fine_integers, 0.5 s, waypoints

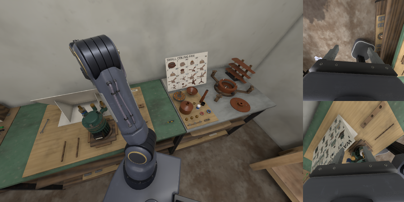R 423 -488 314, 0 0 -100, -98 20 0, 60. L 436 400 324, 0 -1 -100, 26 -96 1, 92. Base. Head -76 52. Camera -9 -74 792, 14 -60 -78, -97 -24 0
42305,-48775,31448,19812,-24358,44,5962,43589,39971,32427,31054,4156,-95,9210,0,0,0,-13334,9008

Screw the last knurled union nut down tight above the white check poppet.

37890,-57098,31981,26971,-16129,-13,5961,43577,39953,32439,31060,4158,-97,9210,4,6,4,-13330,9008
